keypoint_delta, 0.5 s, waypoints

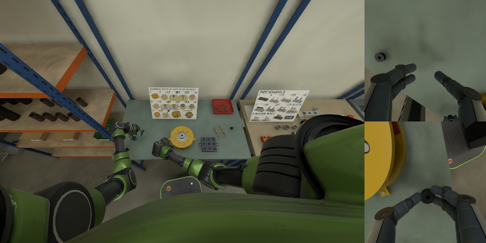R -130 958 294, 0 100 0, -21 0 -98, 16, tips 0 -14 143, 12 19 146, -12 19 147. L -352 909 384, 0 100 0, 79 0 61, 35, tips 0 26 145, 12 -25 147, -12 -26 147. Base. Head -11 60. Camera 1828, 0 87 50, 100 0 0

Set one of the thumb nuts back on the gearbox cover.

R533447582489499478517498508t500529484i500472487m500471486 L500500500497500497504500503t500500500i500500500m500500500 B500500500
